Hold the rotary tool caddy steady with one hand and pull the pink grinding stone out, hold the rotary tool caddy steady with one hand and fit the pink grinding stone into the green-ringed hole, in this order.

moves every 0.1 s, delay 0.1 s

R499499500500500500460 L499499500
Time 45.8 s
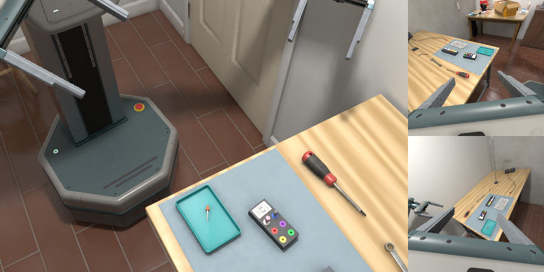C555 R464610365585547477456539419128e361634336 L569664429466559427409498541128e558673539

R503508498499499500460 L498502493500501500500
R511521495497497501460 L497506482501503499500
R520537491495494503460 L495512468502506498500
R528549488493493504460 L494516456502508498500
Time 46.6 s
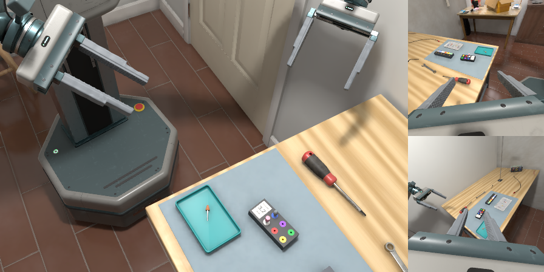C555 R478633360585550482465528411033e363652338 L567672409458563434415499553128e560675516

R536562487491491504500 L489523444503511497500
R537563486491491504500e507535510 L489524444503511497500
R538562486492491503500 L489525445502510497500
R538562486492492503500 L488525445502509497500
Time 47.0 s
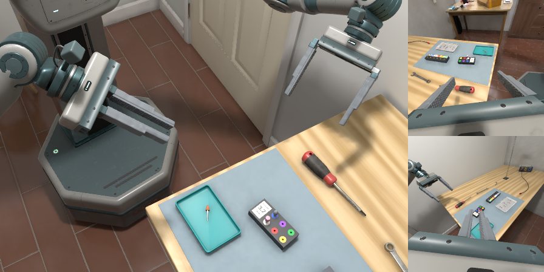C555 R488650356584552485472519406019e365661341 L564679393452565441422499562128e559674502

R538562487493493503500 L488526446502508497500
R538561487493493503500 L487526446502507497500
R539561487494494503500 L487527447502507497500
R539561487494494503500 L487528447502507497500
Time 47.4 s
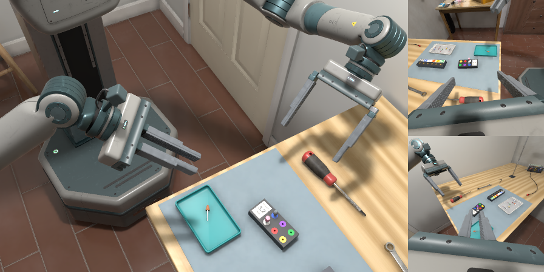C555 R502672350583555489480510402019e371672345 L560689374448568448429500570128e555671479

R539560488494494502500e523520511 L487527449501507497500
R538557488494494502500 L487526453501507498500
R534550490494495502500 L488522460501506498500
R528541492495496502500 L489518467501505498500
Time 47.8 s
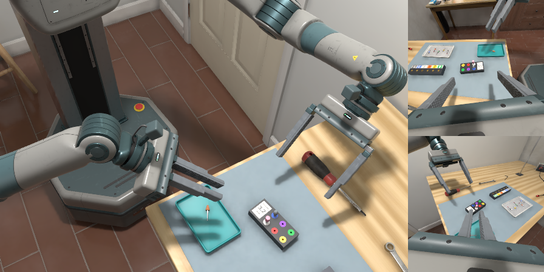C555 R513689347582556491486504401019e376677348 L557696360445569453434500575128e550668466

R520529494496497501500 L492513477
R512517496 L495507486
L497503494
hold
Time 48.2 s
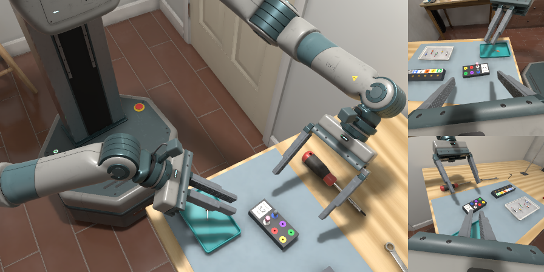C555 R519698345582557491489500401019e381680350 L554701353445570455437500578128e545662454

L499500500500500499500
hold
hold
hold
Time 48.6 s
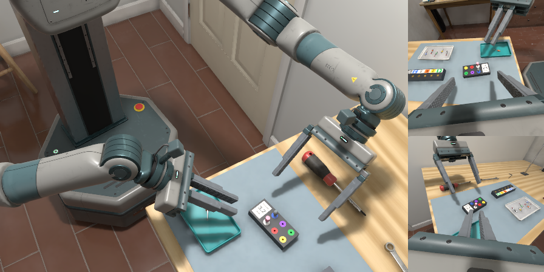C555 R519698345582557491489500401019e382680350 L555701352445571455437500578128e545662454

L498498501
hold
hold
R499498501
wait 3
R508501501 L491503495
R519504500 L484508489
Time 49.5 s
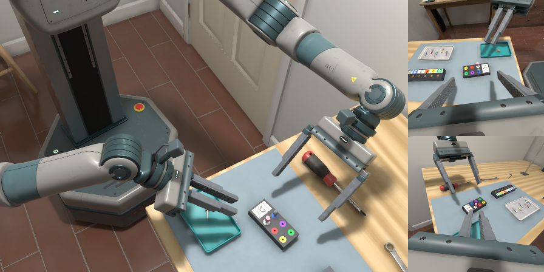C555 R519698345582557491489500401019e382680350 L554701352445571455437500578128e545662454

R531507499500499501500 L476516482
R538509498 L473522480
R538509498 L477528484
R535509499 L482531489
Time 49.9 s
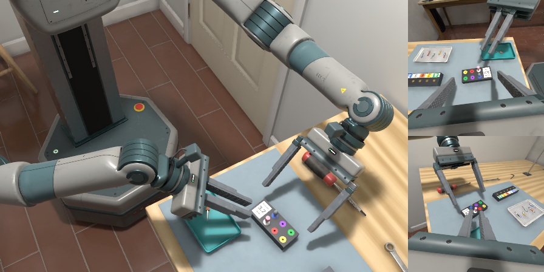C555 R530701344581558492490500400019e392680352 L547708346445571456437500578128e541665450

R528507500 L490528495
R522505500 L494522498
R513502500 L496514499
hold
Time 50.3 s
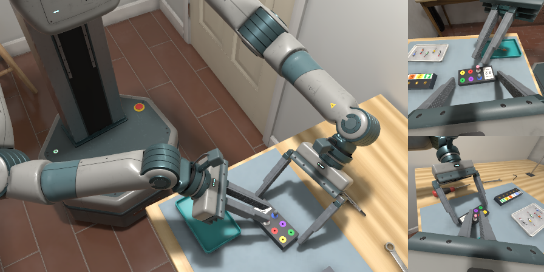C555 R538703343581558492490500400019e399679354 L545715345445571456437500578128e539667449

hold
L499499502
hold
hold
hold
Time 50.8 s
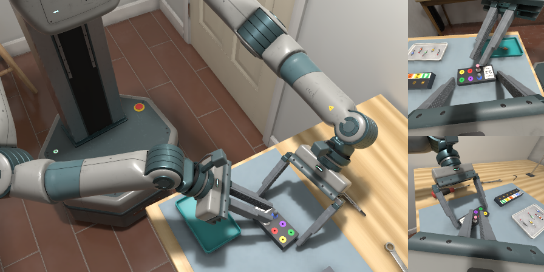C555 R539704343581558492490500400019e400679354 L545716344445571455437500578128e538668449

hold
L498497502
hold
hold
L498498502
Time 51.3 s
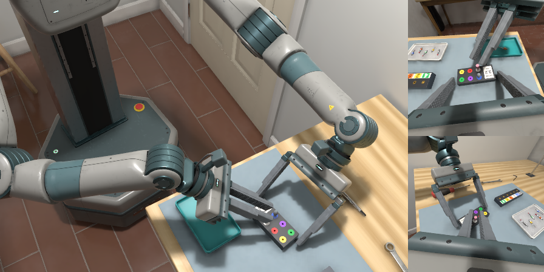C555 R539704343581558492490500400019e400679354 L544716345445571455437500578128e538668449

hold
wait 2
R500503500 L498498501500500500460
R501507500 L498498501500500500460
R501511500 L498499501500500500460
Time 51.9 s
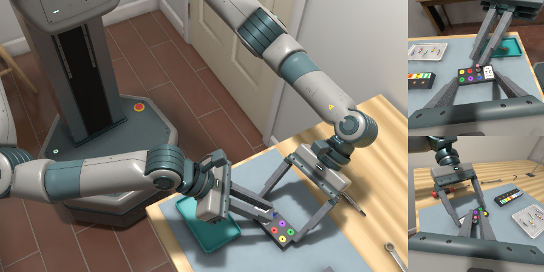C555 R539704343581558492490500400019e400679354 L544716345445571456437500578111e538668449

R501512500 L498500501500500500490
R501513500 L499501502500500500490
R501513500 L499502502500500500490
R501510500500500499500
